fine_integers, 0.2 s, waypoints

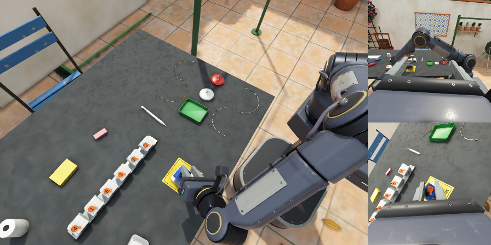R 530 -369 69, -28 -72 -63, -68 62 -40, 24. L 295 72 400, 9 -99 -7, -100 -9 -4, 110. Camera 663 -274 677, -35 -32 -88, -69 72 2
53031,-36868,6858,7802,-22957,8778,2398,29490,7207,39972,13075,-12504,12691,11000

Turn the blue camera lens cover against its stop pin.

53222,-35684,8578,8029,-22824,8826,6398,29487,7212,39971,13072,-12513,12698,11000
